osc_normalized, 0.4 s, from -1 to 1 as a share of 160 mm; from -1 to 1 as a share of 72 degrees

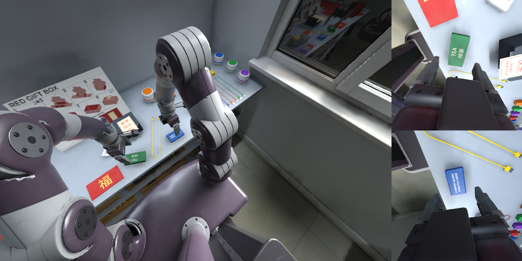R 365 -186 102, 0 0 -100, 100 -2 0, 83. L 380 63 104, 0 0 -100, 89 -46 0, 81. Base. Camera -6 -43 711, 39 -32 -86, -63 -78 0

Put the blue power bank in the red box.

[-0.001, -0.024, -0.224, 0.000, 0.000, -0.002, -0.69, 0.005, -0.012, -0.225, 0.000, 0.000, 0.007, -0.64, 0.000, 0.000, 0.000]
